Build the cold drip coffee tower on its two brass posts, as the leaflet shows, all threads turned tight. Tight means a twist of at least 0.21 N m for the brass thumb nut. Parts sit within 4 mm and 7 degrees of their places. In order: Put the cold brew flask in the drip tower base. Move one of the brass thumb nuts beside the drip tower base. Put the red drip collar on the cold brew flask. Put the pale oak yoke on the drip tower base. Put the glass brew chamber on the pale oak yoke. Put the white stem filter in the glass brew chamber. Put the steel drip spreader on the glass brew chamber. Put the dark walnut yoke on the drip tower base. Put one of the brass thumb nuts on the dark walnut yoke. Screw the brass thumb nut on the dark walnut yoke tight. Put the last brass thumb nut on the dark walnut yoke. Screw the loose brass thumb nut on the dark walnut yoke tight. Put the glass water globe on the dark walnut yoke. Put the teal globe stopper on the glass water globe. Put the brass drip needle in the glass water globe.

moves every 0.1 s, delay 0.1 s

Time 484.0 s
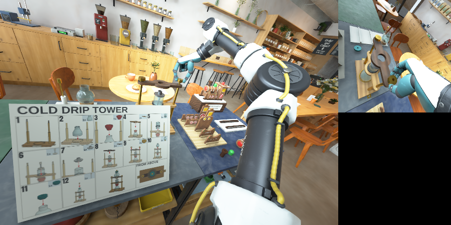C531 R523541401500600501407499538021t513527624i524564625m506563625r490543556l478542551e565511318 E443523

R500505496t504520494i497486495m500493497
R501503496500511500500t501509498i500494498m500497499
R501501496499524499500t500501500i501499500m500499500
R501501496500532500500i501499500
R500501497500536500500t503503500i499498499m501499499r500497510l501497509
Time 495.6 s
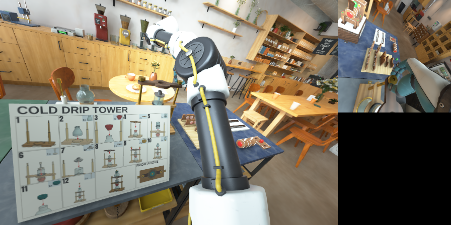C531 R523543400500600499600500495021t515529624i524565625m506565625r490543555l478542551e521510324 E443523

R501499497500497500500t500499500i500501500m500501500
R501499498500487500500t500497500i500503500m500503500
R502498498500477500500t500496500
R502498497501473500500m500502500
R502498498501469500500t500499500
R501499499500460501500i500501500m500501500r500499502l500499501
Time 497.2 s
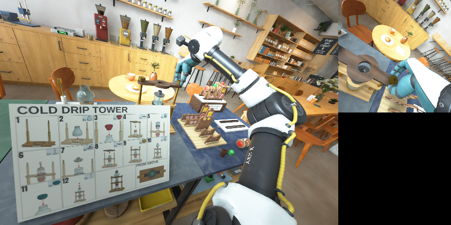C531 R522543400500600500460500592031t515524624i524569625m506569626r490540565l478540558e579528320 E443523

R501498498500463500500l501499501
R501497498500465500500
R500497498501472501500t500504500i499495500m500495499
R499496498501486501500
Ri500495500m500495500
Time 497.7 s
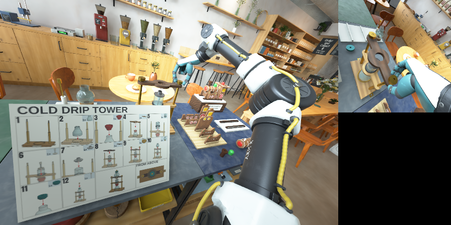C531 R523543400500600500413500549029t515525624i524569625m506569625r490540566l479539559e572516318 E443523

Rt500505499i500499499m500498499
R501500497500507500500t501518495i499493498m500493497r500500498l500500498
R501500497500521500500t503530489i498487495m500487494r500500497
R501499498500531500500t503532487i498485495m500485493l501500497
R500499498500536500500t504531487i498483494m499483493r500500497
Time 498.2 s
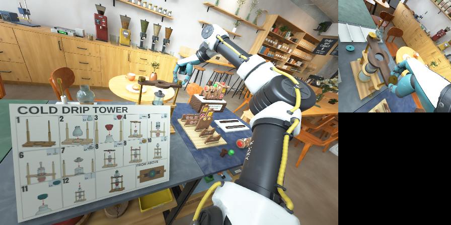C531 R523543400500600500418500557022t515529624i524565625m506566625r490540564l479539558e575519318 E443523

R500498498501539499500r500500497l501501497
R500498498501542500500t504529489i497484495
R500498499500546500500t504526490i497486495m500486494r500500497l500500498
R500498499500550500500t504523492i497488496m500488495l500500498
R500498498500552500500t503520493i497490497m500490496r499501497l500500498
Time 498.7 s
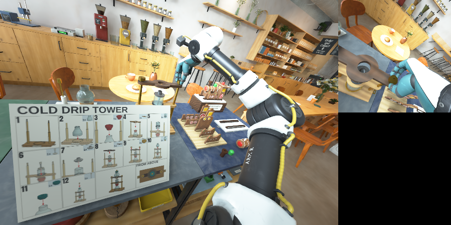C531 R523543400500600501476499597021t515529624i525564625m505565624r491540560l479540554e579527320 E443523

R501498498500553500500t502519494l500501498
R501498498500554500500t502518495m500491497
R500498498500554500500t501517495i498490497r500501498l500501499
R501498498500553500500l500501499
R501498498500553500500r500501499
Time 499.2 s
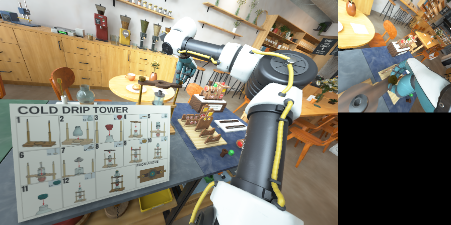C531 R523543400500600500565500576022t516528624i524565625m505564625r490541557l479541552e558505316 E443523

R500498498500545500500t501520494r500502499
R500499498500535500500
R501498497500529500500t501521493i499489497m500490496
R500498497500526499500t501516495i499492498m500493497
R500499497500516499500t500506499i499497499m500497499
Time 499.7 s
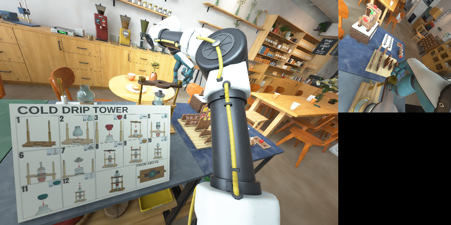C531 R523543400500600500599500510022t516528624i524565625m505564625r490543556l478541551e529505321 E443523

Rt500499500i499501500m500501500r500499500
Rt500496500i499503500m500503500
Ri500503500
Rt500498500
hold
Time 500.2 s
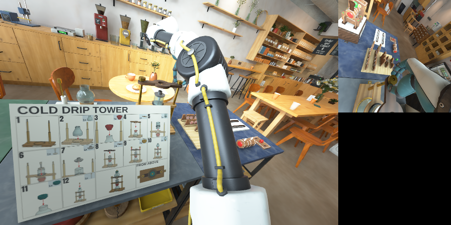C531 R523543400501600499600499496028t516525624i523568625m505568625r490542556l478541551e522510323 E443523

R501498498
hold
R501498498500494500500m500501500r500499502l500499501
R501498498500483500500r500498506l500499503
R502498497500475501500t500499500m501501500l500499503
R501498496501472501500i500501500l501499506
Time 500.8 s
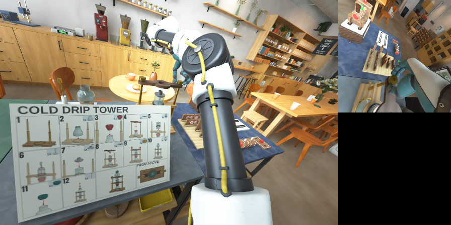C531 R523543400501600499600499506030t516524624i524569625m505569625r490541558l478541552e527507322 E443523

R501499497501465500500r500500502l501499504
R500499499500455500500r500500502l500500503
R500498499500448500500r500500502l500500502
R501498498500447501500r500500502
R501499498500448501500t499500500r500500502
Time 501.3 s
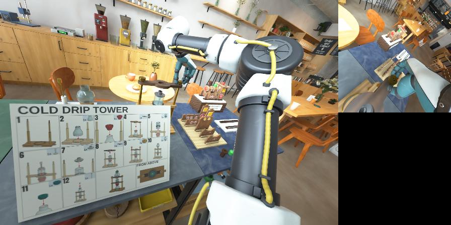C531 R523543400501600500571499571031t516524624i524570625m506570625r490540563l478540558e555504316 E443523

R500499499500447501500r500500502l500500501
R500499499500448500500
R500498498500449500500
R500498498500452500500
R501498498501454500500
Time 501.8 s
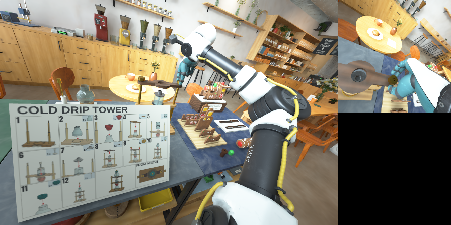C531 R523543400500600500485500599032t515524624i524570625m506570625r490540566l478540559e578525319 E443523

R501498498501457500500
R501498498500461500500
R501498498500464500500
R500497498500467500500t500504500i500496500m500495500
R499497498501479500500
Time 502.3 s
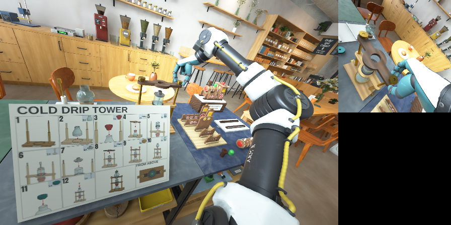C531 R523543400500600500422500562032t515524624i524570625m506570625r490540566l478540560e576521318 E443523

R499496498501491501500t500504500i500496500m500495500
Rt501505499m500498499
R501499497500502500500t502518495i499493498m500493497r500500498l501500498
R501500497500514499500t503530489i498487496m499487494r500500497
R501500497500527499500t503533487i498485495m499484493l501500497
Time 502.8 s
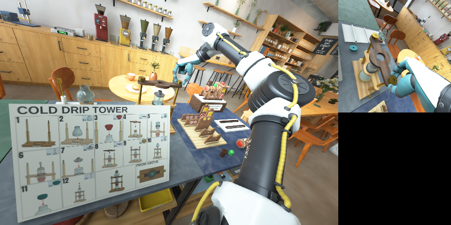C531 R523543400499600501412499547024t515527624i524565625m506566625r490540565l478540559e571516318 E443523

R500499498500533500500t504532487i498484495m499483493r500500497
R500499499500538500500r500500497l500500498
R500498499500541500500t505529489i498485495m500484493l500500498
R500498498501545500500t504526491i498487496m500486495r500500497l500500498
R500499498500547500500t504523493i498489497m500488496l500501498
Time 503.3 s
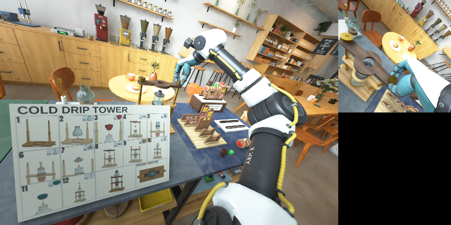C531 R523543400500600500453500588021t514529624i524564625m506565625r491540561l479540555e579528320 E443523

R500499498500551500500t503519494i498491497m499490496r500501497l500501498
R500499498500552500500t503517495i498492498m499491497l500501498
R500499498500553500500t503514496i498493498l500501498
R500499499500554500500m500492497r499501498l500501498
R500499499500553500500t502514496
